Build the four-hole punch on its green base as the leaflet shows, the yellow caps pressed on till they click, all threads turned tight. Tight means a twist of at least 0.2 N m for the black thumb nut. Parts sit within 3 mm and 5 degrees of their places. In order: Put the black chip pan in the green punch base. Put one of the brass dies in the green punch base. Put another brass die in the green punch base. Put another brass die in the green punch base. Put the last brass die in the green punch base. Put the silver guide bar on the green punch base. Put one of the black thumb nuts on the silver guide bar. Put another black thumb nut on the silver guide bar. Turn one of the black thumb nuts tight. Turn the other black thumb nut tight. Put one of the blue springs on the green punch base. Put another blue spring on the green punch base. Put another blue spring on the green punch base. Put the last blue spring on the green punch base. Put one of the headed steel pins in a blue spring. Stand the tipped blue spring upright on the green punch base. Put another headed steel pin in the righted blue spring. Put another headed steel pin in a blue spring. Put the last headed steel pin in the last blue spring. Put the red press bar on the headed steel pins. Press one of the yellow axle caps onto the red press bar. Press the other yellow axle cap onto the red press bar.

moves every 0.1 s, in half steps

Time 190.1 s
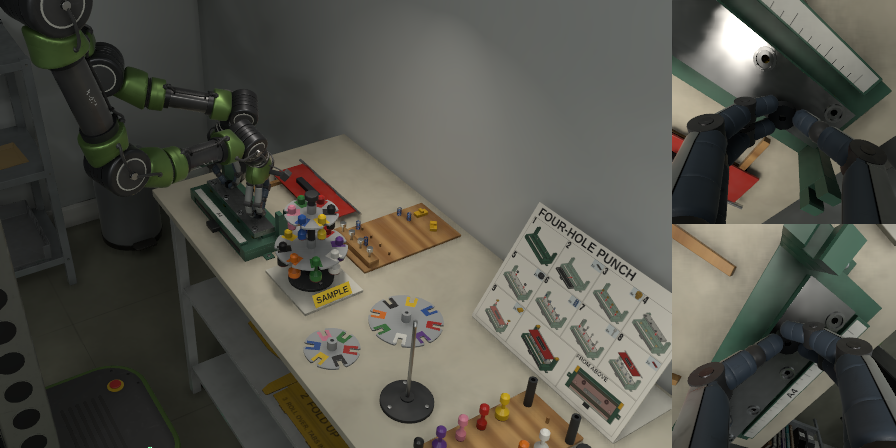C536 R463790667499600494471494404005t500490642i512506644m488520647e400713591 L440791700505600498411506544013t500516644i512486646m488486646e373703678

Li500519491
hold
hold
L496498498500510498500
L496498498500516498500
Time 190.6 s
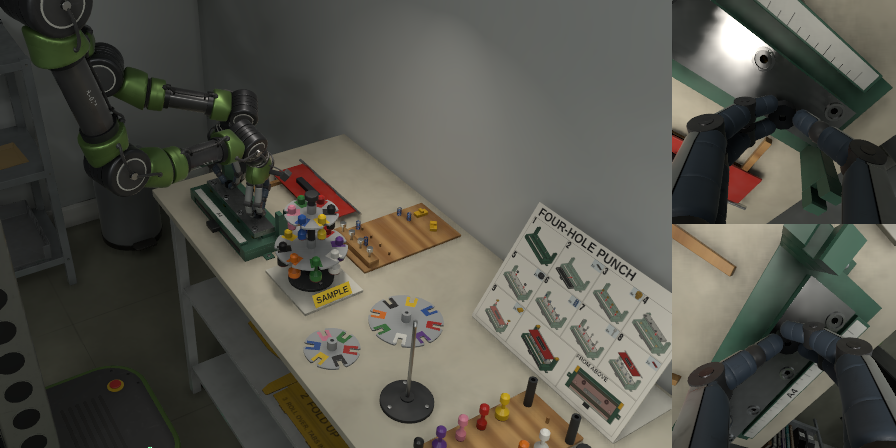C536 R463790667499600494471494404005t500490642i512506644m488520647e400713591 L440791700505600498412506546013t500516644i512486646m488486646e373703678

L496498498498516500500
L496498498498512500500
hold
hold
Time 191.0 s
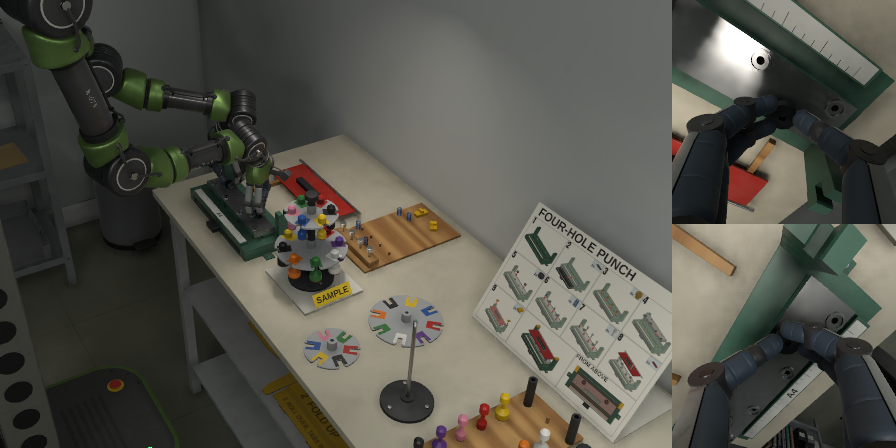C536 R463790667499600494471494404005t500490642i512506644m488520647e400713591 L440791700505600497415506552013t500517644i512486646m488486646e372703678

hold
Lt500483493i500515494m500514494
Rt500495502i500507501m500495498 Lt500494498i500505498m500505498
Rt500489503i500513502m500500499 Lt500501500i500499500m500499500
Rt500485503i500518502m500504499 Lt500502500i500498500m500498500
Rt500484504i500520503 Lt500503500i500497500m500497500
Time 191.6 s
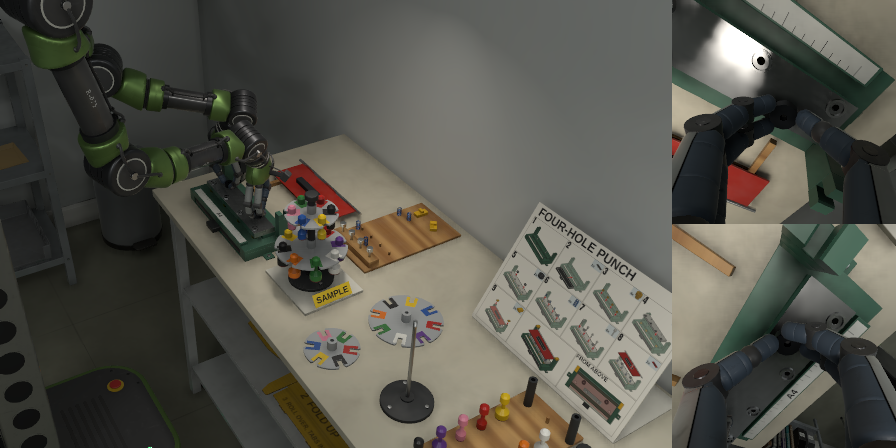C536 R463791666499600494471494405015t500482644i512506641m488522646e400713591 L440791700505600497415506552019t500520644i512484646m488484646e372703678

Rt500484504i500523505m500504500 Lt500503500i500496500m500496500
Rt500494501i500526507m500502500 Lt500506500i500493500m500493500
R475512494498502504500t500499500i500529508 Lt500506501i500494500m500493500
Rt500502500i500533508 Lt500503501m500495500
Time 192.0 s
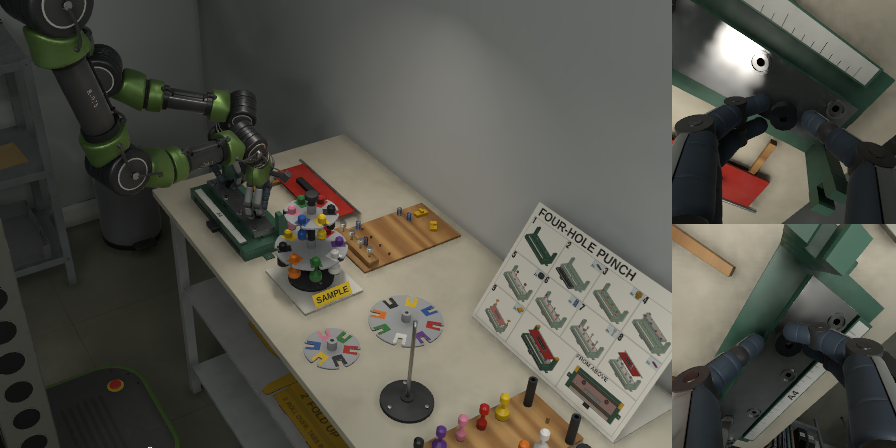C536 R463791667499600494470494405026t500473645i512508641m488524646e400713592 L440791700505600496415506553031t500525645i512478646m488477646e372704677

Ri500536508 Lt500500501
R475512492i500538508 Li500499500
R475510490i500539507 L496494500i500499500
R490496497i500507501 L496488500
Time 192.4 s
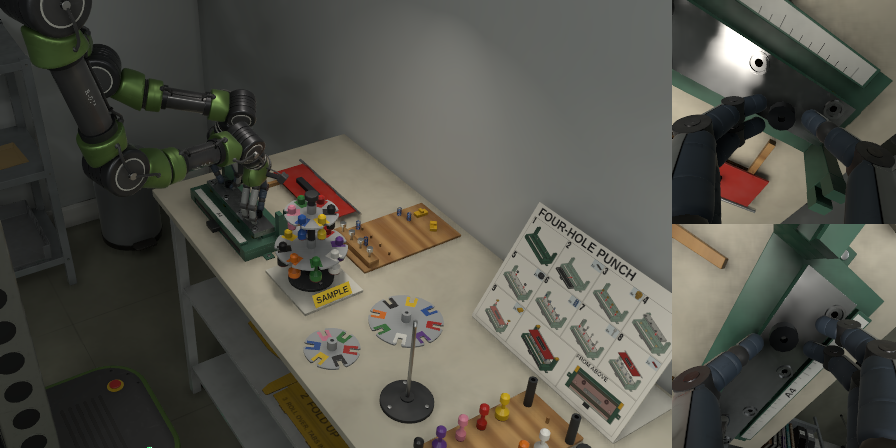C536 R461791666498600493470493405041t500472646i512537648m488524646e400713591 L440790700505600497415506553032t500525645i512476647m488476646e371704677

R492488495t500504499i500500499m500499500 L498482500
R494480495t500514496i500488497m500491498 L498474498
R496466496t500525491i500480495m500484495 L498464498
R502452496500500500500t500527488i500476493m500480493 L498456498
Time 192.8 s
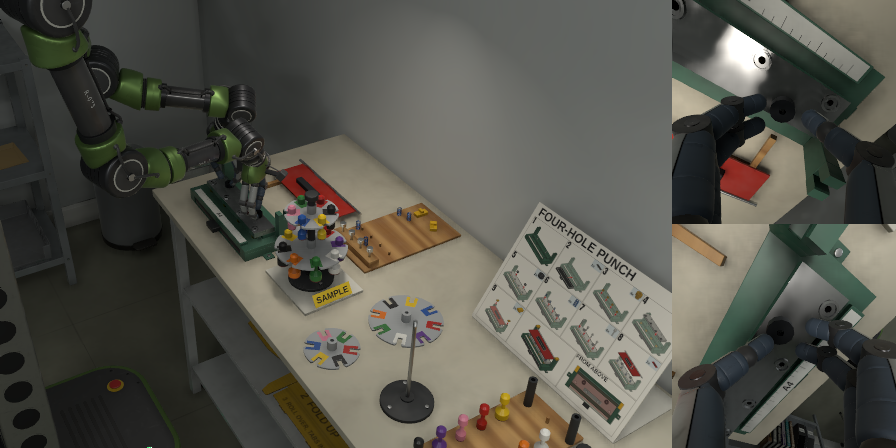C536 R460788666497600493470492405015t500486642i512523645m488514644e399713591 L440786700505600497415506553032t500525645i512476647m488476646e370704677

R525436486497506494500t500492502i500497501m500507502 L496454504502500498500
R554420473497512486500t500483506 L493458511504502496500
R583406463494518480500 L491466515505502494500
R601400457494520480500 L488470519507502491500
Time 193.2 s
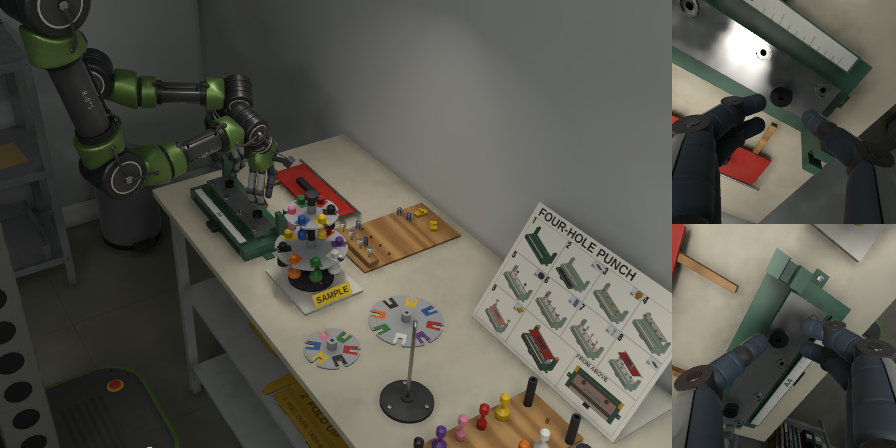C536 R469776662503600491464493407030t500476645i512523647m488523646e399714589 L439780701508600498416507553032t500525645i512476647m488476646e367706677

R612398454496522482500 L484474519507500491500
R618400452497522484500 L480474520507500489500
R622404445497522488500 L478476520509500489500
R623410441497520490500 L474478520509498489500
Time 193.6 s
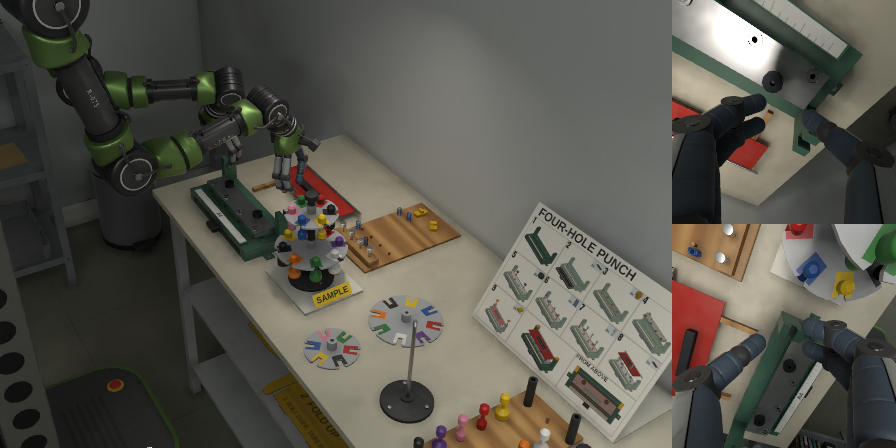C536 R485763656509599490454495411032t500475645i512524647m488524647e405712591 L437777704512599502416509554032t500525645i512476647m488476646e361709676

R627418435497520494500 L471480519511498487500
R628430429498518496500 L469480519511498487500
R632448418498514502500 L469480519511498487500
R631468408501512506500 L468480521511498487500
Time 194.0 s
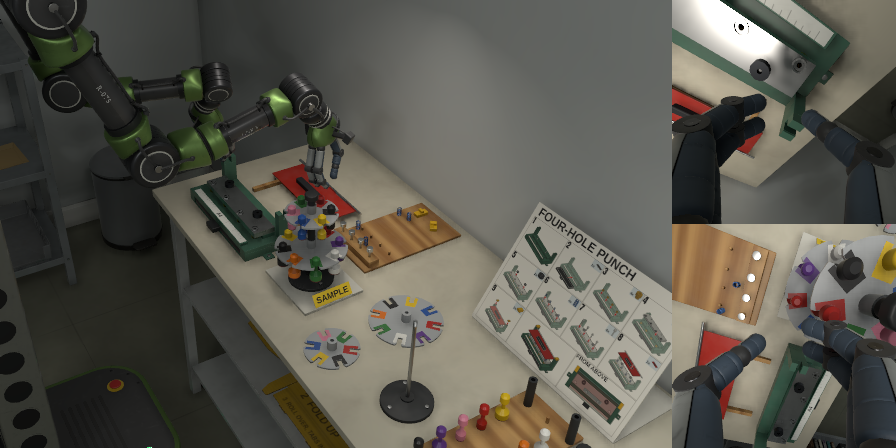C536 R508751643509599487445495417032t500475645i512524647m488524647e416709594 L432773708520598508416512554032t500525645i512476647m488476646e353712675

R628498401505510510500 L468480521511498487500
R622524397509508513500 L467480519511498489500
R611548392513510513500 L467482519511498489500
R599562391515512513500 L467482519509500489500
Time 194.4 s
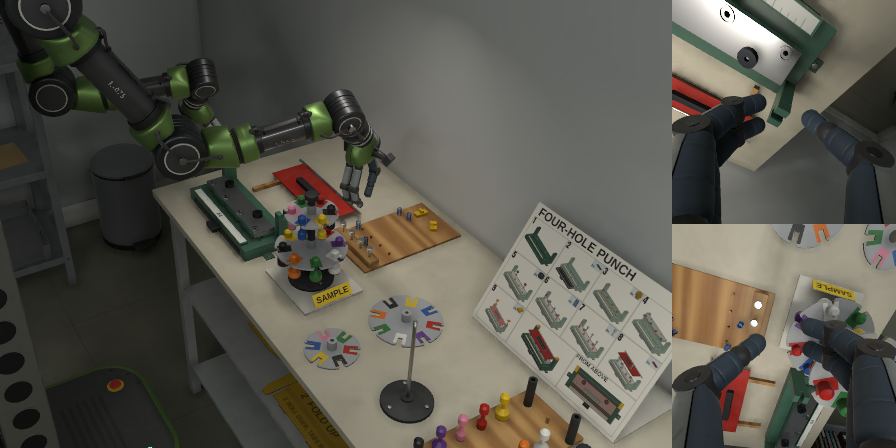C536 R527755628501600492441494419032t500475645i512524647m488524647e431702592 L428770711526596514417515553032t500525645i512476647m488476646e345714674

R580562401515514509500 L468484521509500491500
R561552416512512505500 L470484523509500493500
R535534445508508501500 L475490516
R518516470
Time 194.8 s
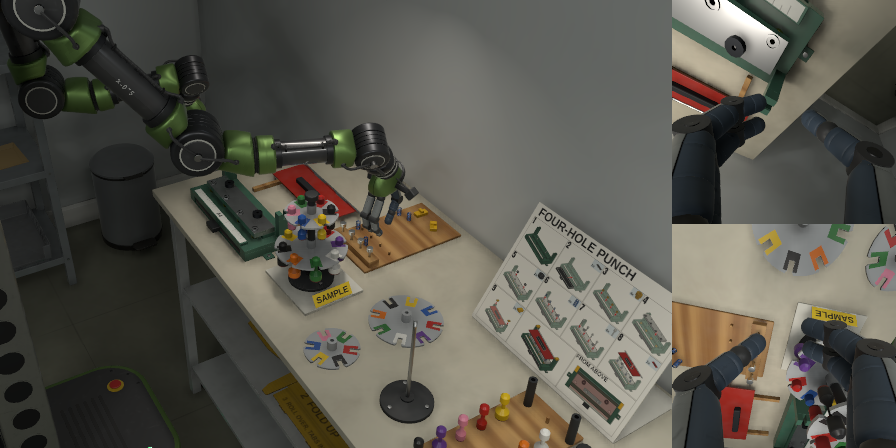C536 R536763615497600498436497423032t500475645i512524647m488524647e441696587 L424768714529594518417515554032t500525645i512476647m488476646e339715672

L492498505
hold
hold
hold
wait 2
